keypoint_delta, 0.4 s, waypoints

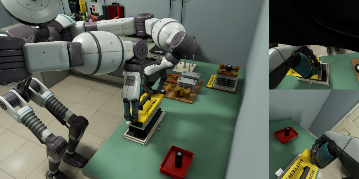R -26 538 651, 1 100 0, -28 1 -96, 16, tips 20 39 153, 34 75 154, 9 76 154. L 67 537 819, 0 100 -2, 100 0 -1, 16, tips 22 -40 153, 34 -76 155, 9 -75 154. Base. Camera 674, -3 54 84, 100 5 0

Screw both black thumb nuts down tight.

R501499501516500493480500505t500499500i500501500m500501500 L499501496500500486502500524t501501500i500499500m500499500 B500500500
